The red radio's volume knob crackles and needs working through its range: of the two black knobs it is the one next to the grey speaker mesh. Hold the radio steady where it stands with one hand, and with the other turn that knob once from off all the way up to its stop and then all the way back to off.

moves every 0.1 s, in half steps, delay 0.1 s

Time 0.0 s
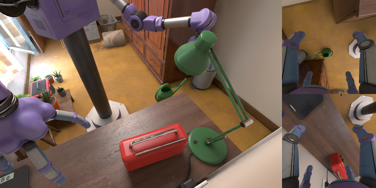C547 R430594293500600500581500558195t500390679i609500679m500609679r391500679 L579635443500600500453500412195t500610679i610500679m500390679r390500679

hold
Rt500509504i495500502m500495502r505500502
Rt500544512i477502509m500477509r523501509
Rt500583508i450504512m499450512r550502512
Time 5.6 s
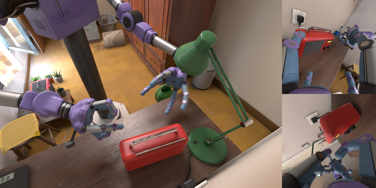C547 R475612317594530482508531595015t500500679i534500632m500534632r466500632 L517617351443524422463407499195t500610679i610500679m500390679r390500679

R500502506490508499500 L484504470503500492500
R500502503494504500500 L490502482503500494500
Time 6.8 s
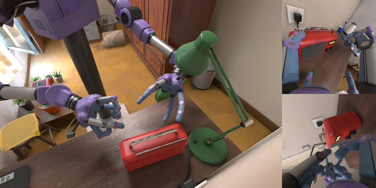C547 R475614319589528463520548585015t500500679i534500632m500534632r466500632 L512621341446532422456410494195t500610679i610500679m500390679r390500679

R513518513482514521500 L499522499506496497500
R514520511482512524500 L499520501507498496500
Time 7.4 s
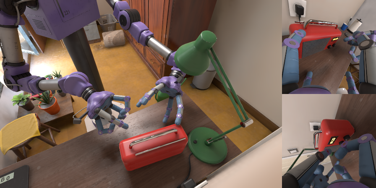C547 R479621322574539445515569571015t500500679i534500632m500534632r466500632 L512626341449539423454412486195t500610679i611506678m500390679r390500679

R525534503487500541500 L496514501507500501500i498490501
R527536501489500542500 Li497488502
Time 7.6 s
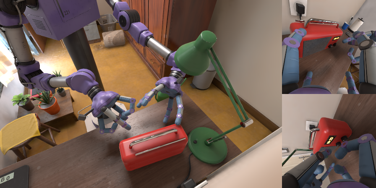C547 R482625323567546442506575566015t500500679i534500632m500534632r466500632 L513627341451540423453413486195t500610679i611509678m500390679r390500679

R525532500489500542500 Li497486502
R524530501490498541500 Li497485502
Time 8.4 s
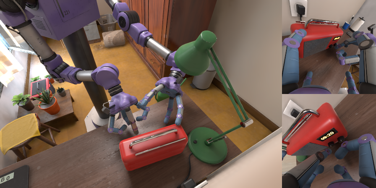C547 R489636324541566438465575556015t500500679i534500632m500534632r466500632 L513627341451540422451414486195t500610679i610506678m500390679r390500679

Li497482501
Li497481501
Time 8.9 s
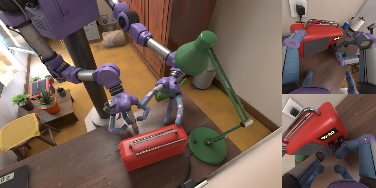C547 R489636324540567438464574556015t500500679i534500632m500534632r466500632 L513627340451540422451414487195t500610679i610505679m500390679r390500679

Li497478500
Li497477500
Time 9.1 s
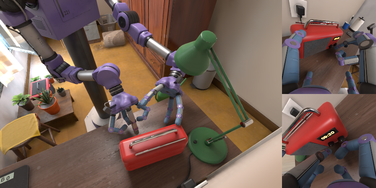C547 R489636323540567438464574556015t500500679i534500632m500534632r466500632 L513627341452540422450414487195t500610679i610504679m500390679r390500679

R501502499 Li497476499
Li497476499
Li497476499
R506500486 Li497476499
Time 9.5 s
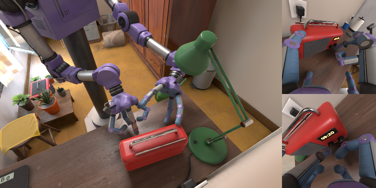C547 R489636323540567438464574556015t500500679i534500632m500534632r466500632 L513627340452540422450414487195t500610679i610503679m500390679r390500679

R514498466 Li497475499
R517500460
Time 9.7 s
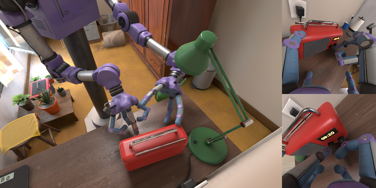C547 R489636323540567437464574556015t500500679i534500632m500534632r466500632 L512626340451540422450414488195t500610679i610502679m500390679r390500679

R510506476
R504514493
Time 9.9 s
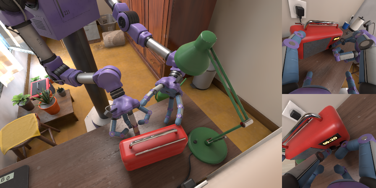C547 R491636318540567437464574556015t500500679i534500632m500534632r466500632 L512626340452540422449415488195t500610679i610501679m500390679r390500679

R500524500 Li497475499
R497528503
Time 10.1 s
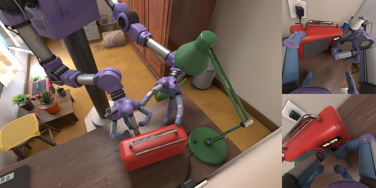C547 R491637317540567438464574556015t500500679i534500632m500534632r466500632 L512626340451540422449415488195t500610679i610501678m500390679r390500679

R494526503
R490528501 Li496476500
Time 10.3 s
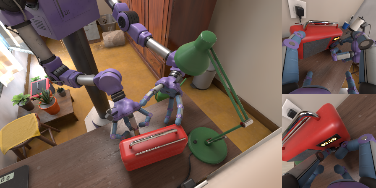C547 R491638318541566437464575556017t500498680i534500632m500534632r466500632 L512626340451540422449415488195t500610679i610500678m500390679r390500679

R486528497t500504498 Li496476500
R482528493t500507496
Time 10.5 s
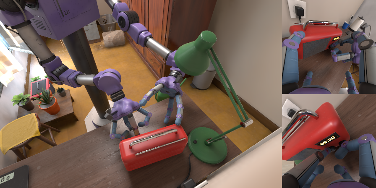C547 R491639318541566437465575556020t500495681i534500632m500534632r466500632 L512626340451540422449415488195t500610679i610500679m500390679r390500679

R480528489
R479532487t500510494 Li496476499
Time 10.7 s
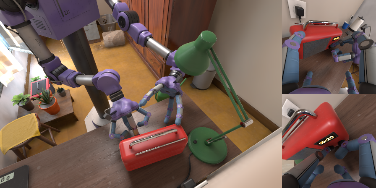C547 R490639318542565437465576555022t500493682i534500632m500534632r466500632 L512626341451540422449415488195t500610679i610500679m500390679r390500679

R480534489t500510494 L497518506
R486526489 Li496477499
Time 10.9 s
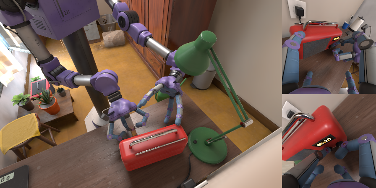C547 R487639317542565437465576555021t500494682i534500632m500534632r466500632 L512626340451540422449415488195t500610679i610499679m500390679r390500679

R494508486t500510495
R508488491t500510495 L496518504
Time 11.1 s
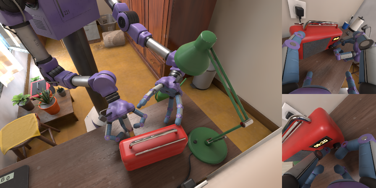C547 R485640316541565436465576555020t500495681i534500632m500534632r466500632 L512626340451540422449415488195t500610679i610499679m500390679r390500679

R517466500t500509495
R523472506t500504498 Li495477499
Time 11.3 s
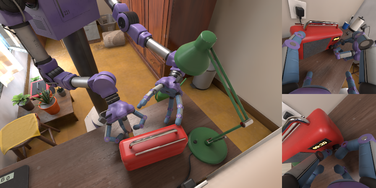C547 R486639315541566437464575556012t500503677i534500632m500534632r466500632 L512626340452540422449415488195t500610679i610500679m500390679r390500679

R531492508t500497502
R528512508t500493504 L499516507
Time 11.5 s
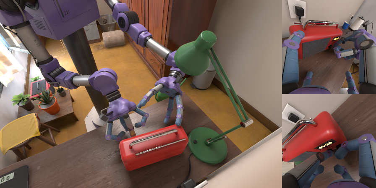C547 R488636316541567437464575556007t500507674i534500632m500534632r466500632 L512626340451540422449415488195t500610679i612499678m500390679r390500679

R513526507 Li492478500
R500530506t500497502 Li491478501
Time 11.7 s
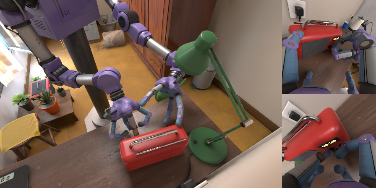C547 R491637317540567438464574556011t500503677i534500632m500534632r466500632 L512626340451540422449415488195t500610679i613499677m500390679r390500679

R494526503 L497518508i490479501
R492530500 Li489480502
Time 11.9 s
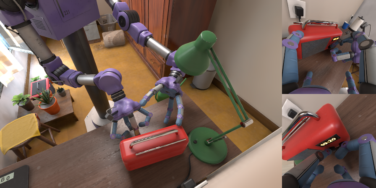C547 R491638318541566437464575556016t500499679i534500632m500534632r466500632 L512626340451540423449415488195t500610679i613498677m500390679r390500679

R486530494 Li488480502
R482530490 Li488480503
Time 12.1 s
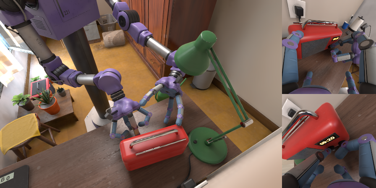C547 R491639319541566437465575555018t500497681i534500632m500534632r466500632 L512626340451540423449415488195t500610679i613498677m500390679r390500679

R480530489 Li487480503
R480534489t500505497 L499518507i486481503
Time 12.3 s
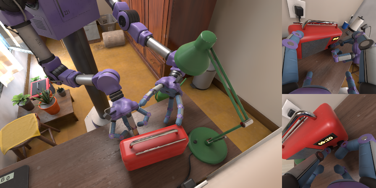C547 R489639318542565437465576555019t500496681i534500632m500534632r466500632 L512626340451540423449415488195t500610679i613498677m500390679r390500679

R483536489t500506497 Li485481504
R487526487t500507496 Li485482504
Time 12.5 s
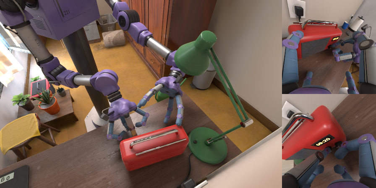C547 R487639318542565437465576555020t500495681i534500632m500534632r466500632 L512626340451540423449415488195t500610679i613498677m500390679r390500679

R497506486t500509495 Li484482504
R510476490 L496520507i484482504
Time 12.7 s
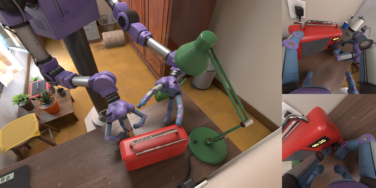C547 R485641317541566437465575556017t500498680i534500632m500534632r466500632 L512626340451540423450415487195t500610679i613498678m500390679r390500679

R513460499t500499500 Li484482504
R517472517t500497502 L496518507i483482504
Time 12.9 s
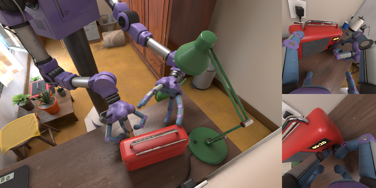C547 R486639316541566437464575556011t500503677i534500632m500534632r466500632 L512626340451540422450415488195t500610679i612499678m500390679r390500679

R516492544
R511504548 Li482482504
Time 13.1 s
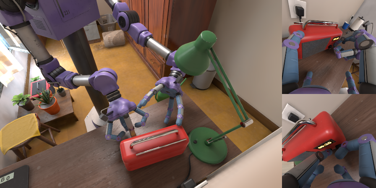C547 R488636317540567438464574556013t500501678i534500632m500534632r466500632 L513626340451540422449415488195t500610679i612499678m500390679r390500679

R506504525 Li482483504
hold
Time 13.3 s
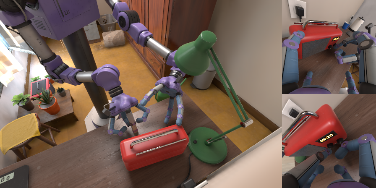C547 R489636323540567438464574556014t500500679i534500632m500534632r466500632 L513626340451540422450415488195t500610679i612499678m500390679r390500679

Li482483504
hold
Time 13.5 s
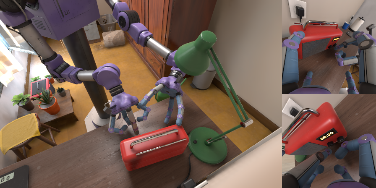C547 R489636323540567437464574556014t500500679i534500632m500534632r466500632 L513626340451540422450415487195t500610679i611499678m500390679r390500679

R504500487
R510498465500502500500 Li482483504
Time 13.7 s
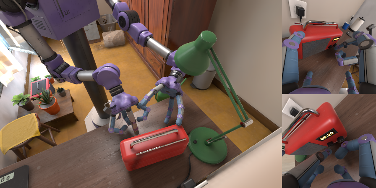C547 R489636323540567438464574556014t500500679i534500632m500534632r466500632 L513626340451540422450414487195t500610679i610499678m500390679r390500679

R511500458
R507506473500502500500
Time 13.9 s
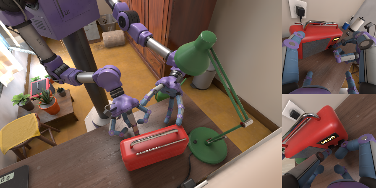C547 R490636319540567437464574556014t500500679i534500632m500534632r466500632 L513626340452540422450414487195t500610679i610500678m500390679r390500679

R501514493 Li482483504
R499524501
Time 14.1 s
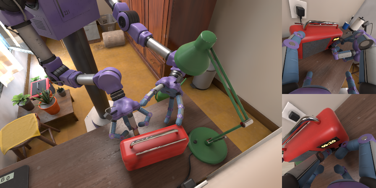C547 R491637317539567437465574557014t500500679i534500632m500534632r466500632 L513626340452540422450414487195t500610679i610500679m500390679r390500679

R496528504
R490528504
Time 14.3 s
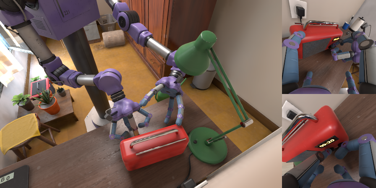C547 R490638317540566437465575556015t500499679i534500632m500534632r466500632 L513626340452540422450414487195t500610679i610500679m500390679r390500679

R484532499 Li482483504
R482534493
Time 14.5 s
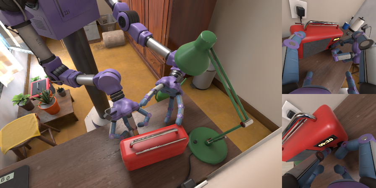C547 R490639318540566436466575556019t500496681i534500632m500534632r466500632 L513626340452540422450414487195t500610679i609500679m500390679r390500679

R483526489t500505497 Li483483504
R489510486t500506497
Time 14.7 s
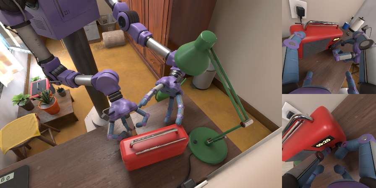C547 R488639317541565436466576556020t500494682i534500632m500534632r466500632 L513626340452540422450414487195t500610679i609500679m500390679r390500679

R499492487t500508496
R511476494t500509495
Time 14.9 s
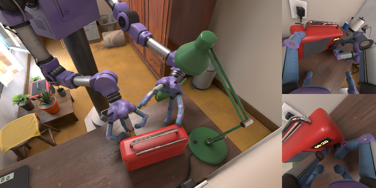C547 R486639316540566436465575556018t500497680i534500632m500534632r466500632 L513626340452540422450414487195t500610679i610500679m500390679r390500679

R518474515t500503498 Li483483505
R519490544t500499500
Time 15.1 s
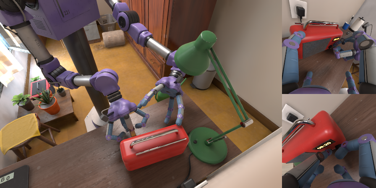C547 R488636316540566437465575556012t500502677i534500632m500534632r466500632 L513626340452540422450414487195t500610679i610500679m500390679r390500679

R511504548
R504504527t500498501
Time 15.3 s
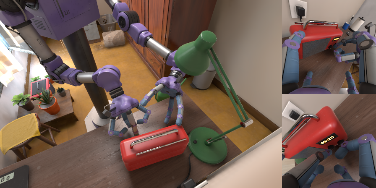C547 R490636322540567437465574557013t500502678i534500632m500534632r466500632 L513626340452540422450414487195t500610679i611500679m500390679r390500679

R501502504t500499501 Li482483504
hold
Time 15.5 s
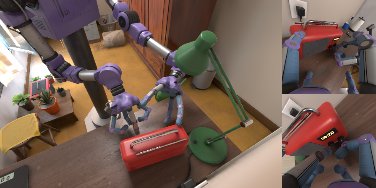C547 R490636323539567437465575557014t500500678i534500632m500534632r466500632 L513626340452540422450414487195t500610679i611500679m500390679r390500679

hold
Li482483504
R501502496
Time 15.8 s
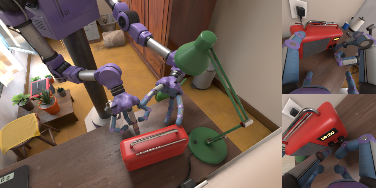C547 R490636323539567437465575557015t500500679i534500632m500534632r466500632 L513626340452540422450414487195t500610679i610500679m500390679r390500679

R498498476
R496496456
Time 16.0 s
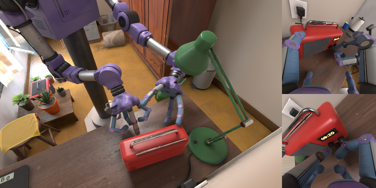C547 R490636323539567437465574557015t500500679i534500632m500534632r466500632 L513626340452540422450414487195t500610679i610500679m500390679r390500679

R496502462 Li483482503
R500510483
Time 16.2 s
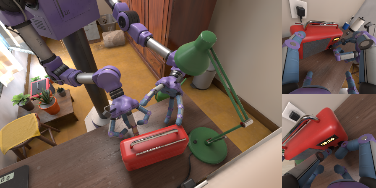C547 R489636317539567437465575557015t500500679i534500632m500534632r466500632 L513626340452540422450414487195t500610679i610500679m500390679r390500679

R500520497
R499526501
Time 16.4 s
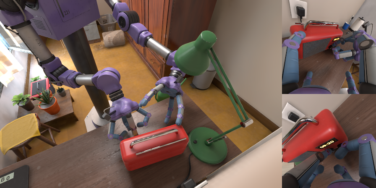C547 R489637317540567437465575557015t500500679i534500632m500534632r466500632 L513626340452540422450414487195t500610679i609500679m500390679r390500679

R499526504
R501528507
